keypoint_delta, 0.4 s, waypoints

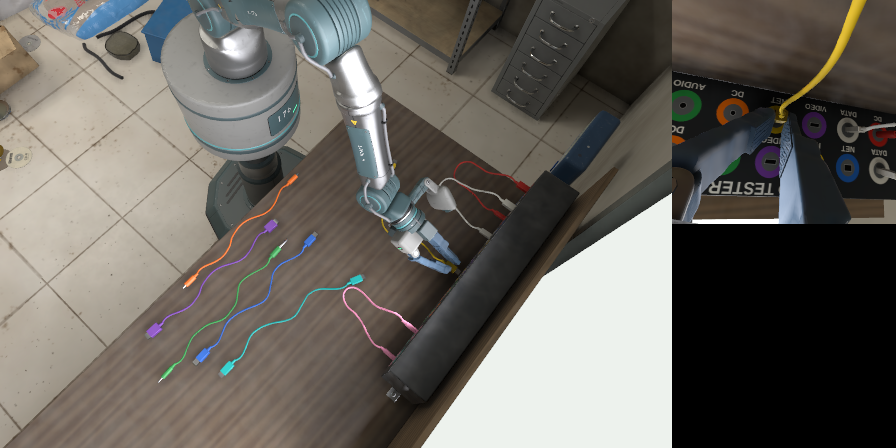R 279 1010 327, 71 52 -47, 61 -13 78, 13. Base. Camera 1067, 1 92 38, 100 -1 0

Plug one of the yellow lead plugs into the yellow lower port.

R508500494506498509491501490 B500501500
